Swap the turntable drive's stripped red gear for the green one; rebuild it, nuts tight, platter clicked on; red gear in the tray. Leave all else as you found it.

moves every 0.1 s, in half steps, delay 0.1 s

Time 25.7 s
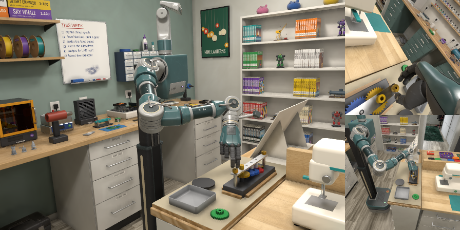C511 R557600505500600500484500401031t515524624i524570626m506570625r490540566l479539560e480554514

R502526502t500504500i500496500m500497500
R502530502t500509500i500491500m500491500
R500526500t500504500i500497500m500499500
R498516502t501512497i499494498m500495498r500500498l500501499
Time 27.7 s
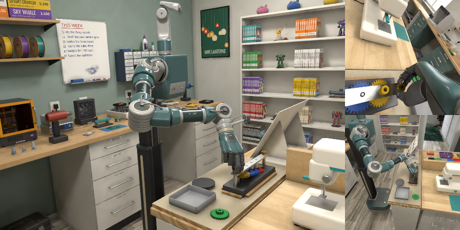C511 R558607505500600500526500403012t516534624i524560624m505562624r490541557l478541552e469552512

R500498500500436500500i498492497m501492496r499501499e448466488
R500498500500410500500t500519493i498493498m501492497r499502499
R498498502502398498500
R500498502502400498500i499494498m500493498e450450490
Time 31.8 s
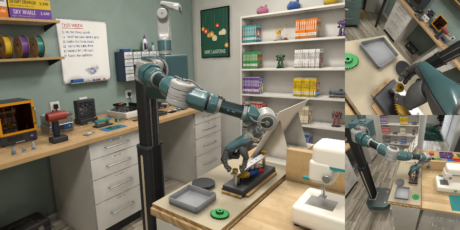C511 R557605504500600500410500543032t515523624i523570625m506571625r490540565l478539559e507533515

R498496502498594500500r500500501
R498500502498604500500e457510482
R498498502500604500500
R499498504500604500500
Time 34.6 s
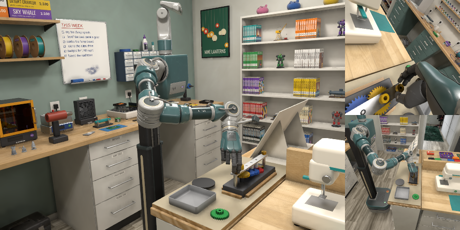C511 R558606505501600500484500401017t515530624i524562625m506562626r490540566l478539559e480548512

Rt501505499i500497500m500497499
R498500502500496502500t501513497i499492499m500492498r500501498l501500498
R500500502500484500500t502521494i498489497m500489496r500500497
R500500502500464500500t502520493i498490496r500500497l501501497
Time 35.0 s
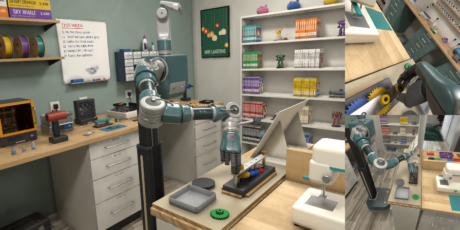C511 R557606504500600501486501401014t515531624i524561626m506560625r490541565l479539558e479548512

R500500502500432500500t502521492i498489496r500500497
R500500502500408500500t501521493r500500497l500500498e424462481
R500500502500398498500r500500497l500500498
R500500502502396498500r500500497l500500498
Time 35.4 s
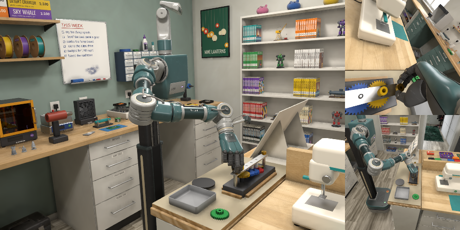C511 R557606504499600500538500408013t516532624i523561625m506558624r490541561l479540555e466542509

R501500504502394500500
R501500504502398500500r500501497l500501498e454448493
R501500504502414498500e482444491
R499500504502430498500e498446490
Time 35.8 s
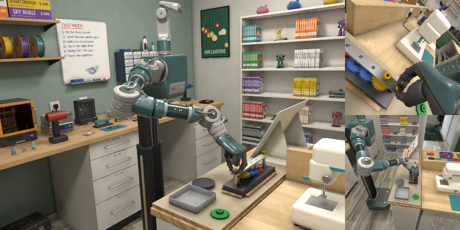C511 R557606504499600500591501458013t516532624i523561625m506559624r490541558l478541553e456532507

R499500504502440500500r500501499l500501498
R499500504502442500500
R499500504500442498500
R501500504500442498500r499501499e518498497
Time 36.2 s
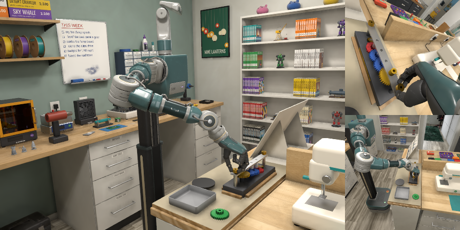C511 R557606504499600500600501502013t516532624i523561625m506559624r490542557l478542551e458527506

R501500504500442500500
R501500504500432500500
R501498504502422500500
R501498504502412500500e563522500
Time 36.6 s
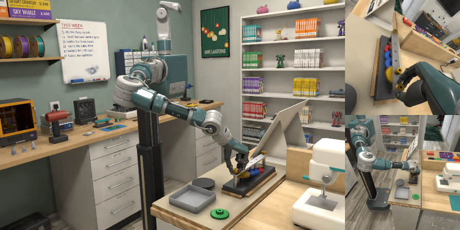C511 R557606504500600500588501547013t516532624i523561625m506559624r490543556l478542551e464530506

R501498504502402498500
R499498504500396498500
R499498504500394500500
R499498504500394500500e607508522
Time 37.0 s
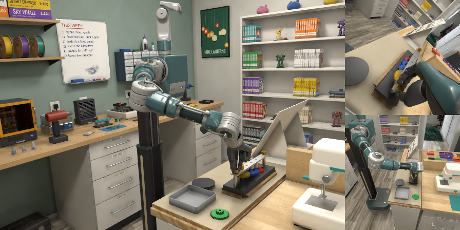C511 R557606504500600500536500593013t516532624i523561625m506559625r490543556l478542551e482534507

R499498504500394500500
R499498504498394500500t499520493e600496529
R499498504498394500500
R499498504498394500500
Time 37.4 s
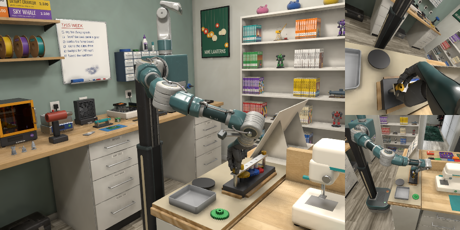C511 R557606504501600500461500592013t516532624i523561625m506559625r490543556l478542551e501533513

R498498502498394500500e558488521
R498498502498408500500t500511496i499494498m500496498
R498498502498432502500t500501500i500499500m500499500
R500498502498460502500t500499500i500501500m500501500
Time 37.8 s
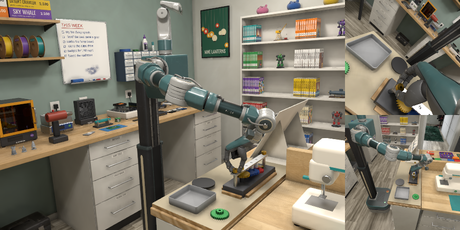C511 R557606505501600501411500545014t516532624i523561625m506559625r490543556l478542551e508531515

R500498502498482500500t500499500i500502500m500502500
Rt500498500i500502500m500502500
Rt500498500i500502500m500502500
Rt500493500i500507500m500509500r500499502l500499501
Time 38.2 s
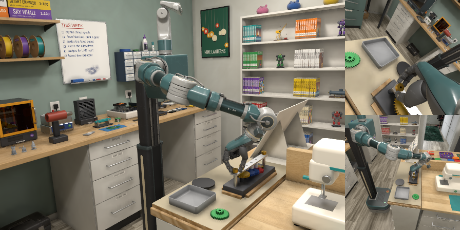C511 R557606505500600500406500533019t516529624i524564626m506562625r490543556l478542551e509530515

Rt499494500m500511500r500498506l501498505
Rm500508500r500499505l500498504
R499498504500504500500m500502500r500499503l501498504
R499490504500518500500r500500502l501499504
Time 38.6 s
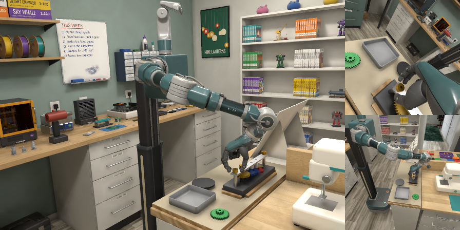C511 R558606504500600500406500533033t515524624i524571626m506572625r490541561l478540555e509530515

R498484502500536500500r500500502l501500504
R498488502500566500500r500500502e491504495
R498496502498592500500r500500502l500500502e476508490
R498498502498604500500r500500502
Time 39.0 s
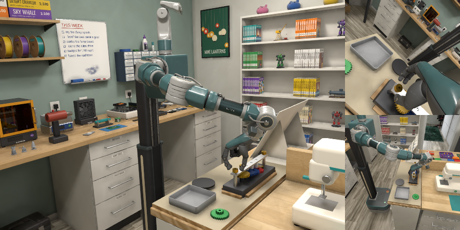C511 R558604504500600500424500565033t515523624i524571626m506571625r490541563l479539559e505531514

R498498502500604500500
R499498504500604500500r500500501e427504475
R499498504500604500500r500499501
R499498504498604498500
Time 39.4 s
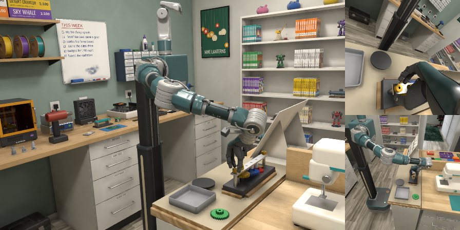C511 R557604504499600500491500600033t515523624i524571626m506571625r490541565l478539560e490532509

R499500504498604498500
R499498504500606498500e399488487
R499498504500604498500
R501498504498594498500
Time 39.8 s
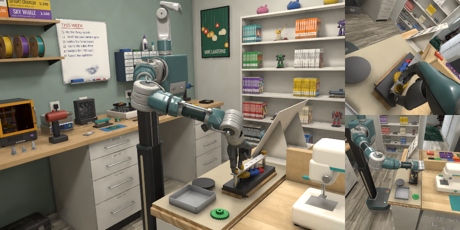C511 R557604504499600500563500577033t515523624i524571626m506571625r490540566l478539560e469530506

R501500504498584500500e447472498
R501498504498576500500
R501498504500566498500
R499500504500558498500
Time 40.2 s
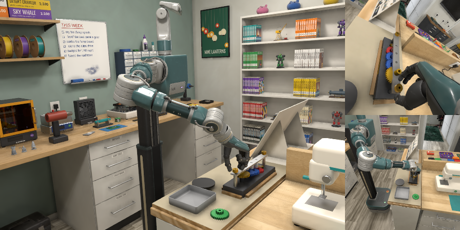C511 R557604504499600500596501528033t515523624i524571626m506571625r490540566l478539560e459524506

R499500504500554500500
R499498504500556502500e486504502
R499498504500558500500e487530506
R501500504498560500500e489544508
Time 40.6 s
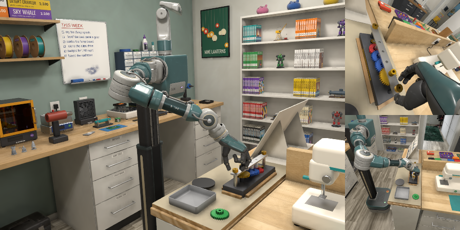C511 R557604505499600501599501487033t515523624i524571626m506571625r490540566l478539560e456525506

R500500502498566500500e497550509
R500498502498584500500e513554508
R500498502498598500500
R502498502498604500500
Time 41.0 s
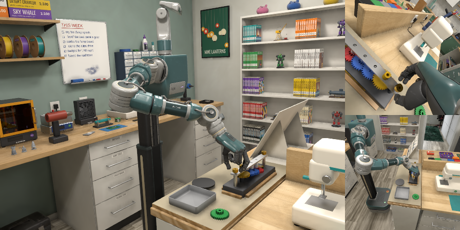C511 R557604505500600501578501437033t515523624i524571626m506571625r490540566l478539560e459536508

R502498502498606500500
R501500504498606502500e586534509
R499502504498598502500t500504500i500495500m500497500
R501506504498572502500t500510500i500489500m500491500e567520512
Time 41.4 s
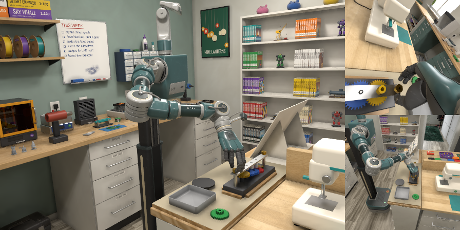C511 R557604504501600501512501401033t515523624i523571626m506571625r490540566l478539560e476544510

R499512504498544502500t500511500i500489500m500488500
R498508502498520502500t500504499i500497499m500498500
Rt501510497i499495498m500497498r500500498l501501498
Rt502518494i499493497m499494497r500500497
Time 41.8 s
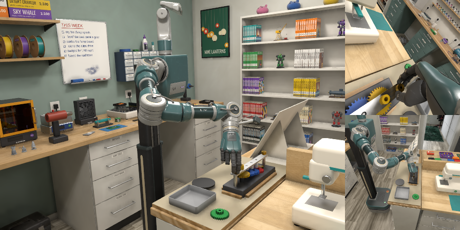C511 R557606505500600500484500401017t515530624i524561625m506563625r490540566l478539560e481546511

R498500502500496500500i499492497m499493497l501500497
R498498502500482500500t501518493i499491497m500493497r500500497l501500497
R498498500500460500500t501518493r500500497
R500498500500430500500t501519493i498490497m500492497l500500498
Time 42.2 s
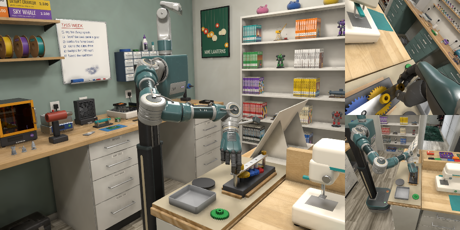C511 R557606505500600500493500400013t516533624i524560625m506561624r490540562l479540556e478545510

R500498500502408500500m500493497r500500497l500500498e423462484
R500498500502396500500i498491497l500500498
R500500500500394498500
R498500502500394498500r500501498l500501498e433458496
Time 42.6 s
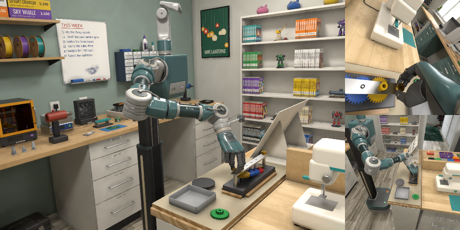C511 R557606505499600500557501418013t516533624i524560625m506561624r490540559l479540554e462537508

R498500502502400500500e459450494
R500500502502416500500e485448492
R500500502502434498500r500501499l500501499e501452492
R500500502502442498500
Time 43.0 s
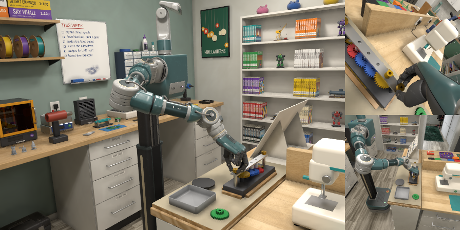C511 R557606505499600500596501470013t516533624i524560625m506561624r490541557l478541552e457527506

R500500502502444498500e512478496
R500500502500444498500r500501499
R500500502500444500500
R500498502500444500500e516512500
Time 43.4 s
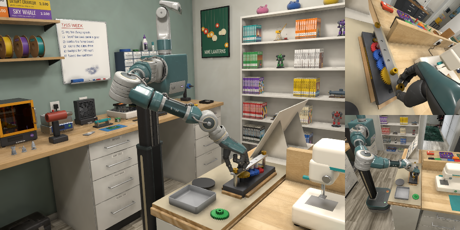C511 R557606504500600500599500511013t516533624i524560625m506561624r490542556l478541551e459524506

R501498504502436500500
R501498504502424498500
R501498504502414498500e559524499
R501498504502406500500
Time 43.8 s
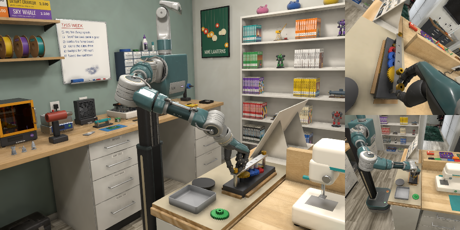C511 R557606504500600500582500557013t516533623i524560625m506561624r490542556l478541551e467529506

R503498504500398500500
R501498506500394500500
R501498506500394500500e608510520
R501498506500394500500
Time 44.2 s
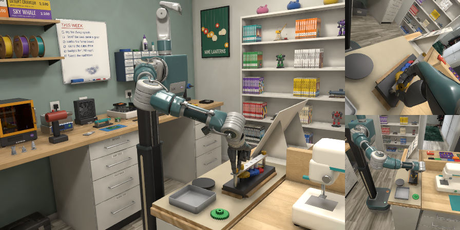C511 R557606504501600500522500598013t516533623i524560625m506561624r490542556l478541551e487532508

R501498506500394502500
R499498506500394502500e592498532
R499498506500394502500
R499498504500394502500
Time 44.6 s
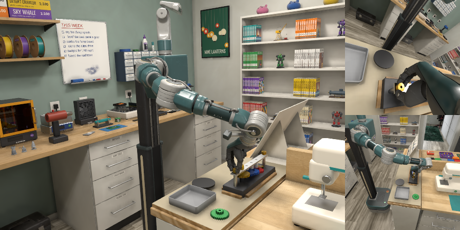C511 R557606504501600500447500585013t516533623i524560625m506561624r490542556l478541551e504531513

R499498504498402502500t500512496i499494498m500495498r500501500e539486518
R499498504498426500500t500503500i500498500m500499500r500501500
R499498504498454500500t500499500i500501500m500501500r500499500
R499498504500478502500t500499500i500501500m500501500r500499500
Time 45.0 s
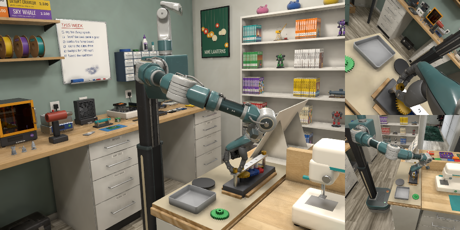C511 R558606504501600500408501539015t516532624i524561625m506562624r490543556l478541551e509529515

Rt500499500i500502500m500502500
Rt500498500i500503500m500503500
Rt499493500i500507500m500507500r500499502l500499501
Rt499493500i499507500r500497503l500499504
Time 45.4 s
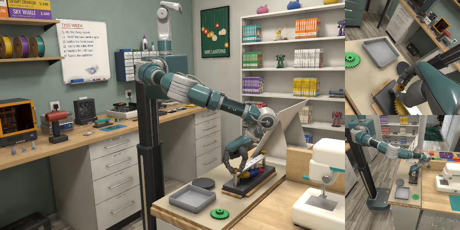C511 R558606504500600501406500533020t516530624i524564625m506565624r490542556l478541551e510529515

Rm500504501r500499506l500499503
R498498502498502500500l501499505
R498490502498516500500r500500503l501499504
R498484502500534500500r500500502l501499504
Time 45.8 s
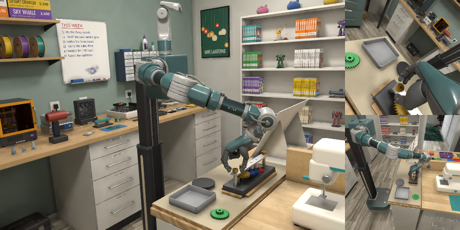C511 R557606504499600500406500535032t515524624i523570625m506570625r491540562l478540556e509529515

R499486504500564498500r500500502l500500502
R499494504500590500500r500500502e476510492
R498498502500602500500r500500502l500500501
R500500502498604500500
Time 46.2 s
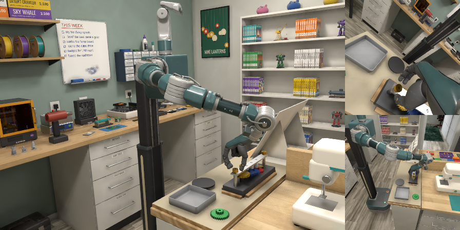C511 R557603504500600500436500577032t515523624i523570625m506570625r491540565l479539559e503530513

R498500502498604500500e425508475
R499498504500604500500
R499498504500606500500e403498477
R499498504500606498500
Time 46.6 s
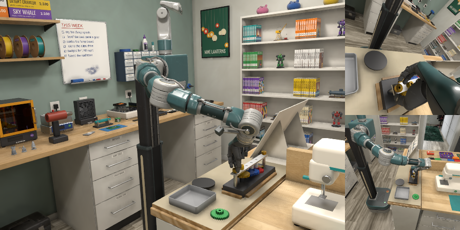C511 R557604504499600500508500600032t515523624i523570625m506570625r491540566l479539560e485531507

R499498504498604498500e399486485
R499498504498602500500
R501498504500594500500
R501500504500586498500e441472499
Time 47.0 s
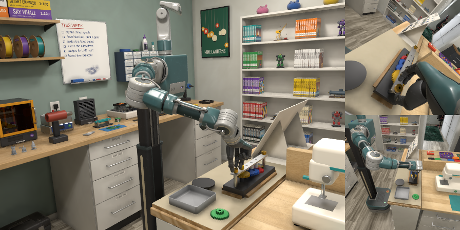C511 R557603504499600500575501566032t515523624i523570625m506570625r491540566l479539560e466528505

R501500504498576498500
R499498504498564500500
R499500504500556500500
R499500504500554500500
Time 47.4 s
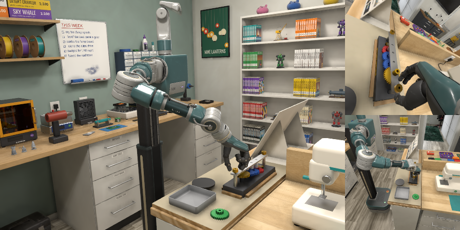C511 R557604504499600500598501520032t515523624i523570625m506570625r491540566l479539560e460522505

R499500506500554500500
R501498506498556500500e488520504
R501498504498558500500e487542506
R498500500498560500500e491550507
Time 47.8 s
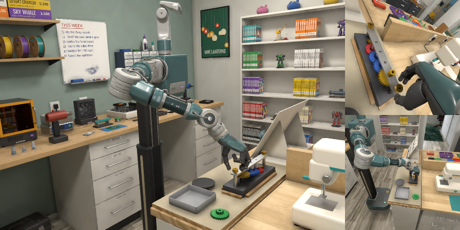C511 R557604505500600500598501480032t515523624i523570625m506570625r491540566l479539560e457525506

R500500500498574500500e505554507
R500498502498594500500
R503498504498604500500
R503498504498606500500
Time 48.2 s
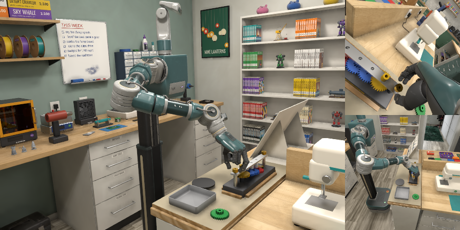C511 R557604504500600500570501428032t515523624i523570625m506570625r491540566l479539560e462535507

R500498502498606500500
R498500502498602502500t500501500i500498500m500498500e591526510
R499506504498582502500t500507500i500493500m500492500
R501510504498556502500t500511500i500489500m500489500
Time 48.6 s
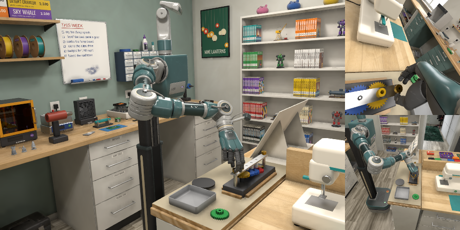C511 R557604504501600500503500400030t515524624i523569625m506569625r491540566l479539560e478541509

R499510504500530502500t500502500i500499500m500499500
Rt501507498i500497498m500497498r499501499l500500499
Rt502514496i499495498m500495497r500500497l501500497
Rt502520493i499491497m499491496r500500497
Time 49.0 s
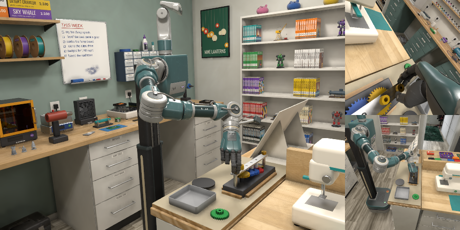C511 R557605505500600500483500401017t515530624i523562624m506562625r490540565l479539559e482543510

R500500502498488500500r500500497
R500500502500470500500t501519494i499492498m499492497r500500497l501500497
R498500500500440500500t501518494r500500497e449474486
R498500500500414500500r500500497
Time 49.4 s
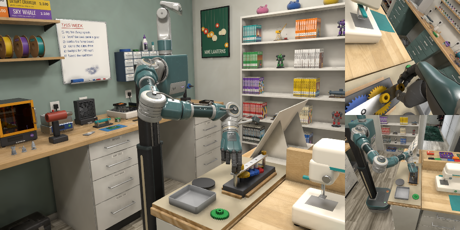C511 R558606505500600500499500400014t516532623i523560624m505561624r490540561l479539555e477541509

R498500500500398500500r500501497l500500498
R498500500502394500500e418462493
R498500500502394500500
R500502502502394500500r499501498l500501499e447456496
